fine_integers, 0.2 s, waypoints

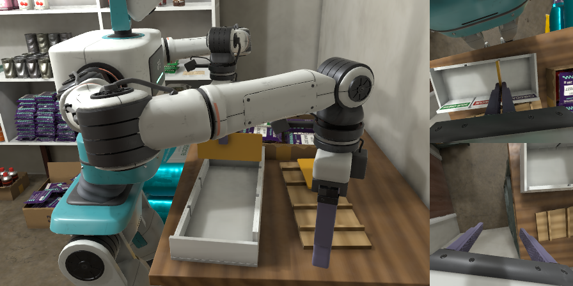R 470 -420 168, 0 0 -100, 34 94 0, 104. L 306 0 166, 0 0 -100, 14 99 0, 5. Base. Camera 307 -918 560, -2 91 -40, 100 1 -3
46961,-42004,16825,-5436,-30918,-30,10423,30618,-37,16642,-2128,-31321,27,512,0,0,0

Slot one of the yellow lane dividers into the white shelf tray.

46992,-41993,16814,-5457,-30919,-23,10423,30611,-38,15771,-2132,-31368,19,0,-7,1,0
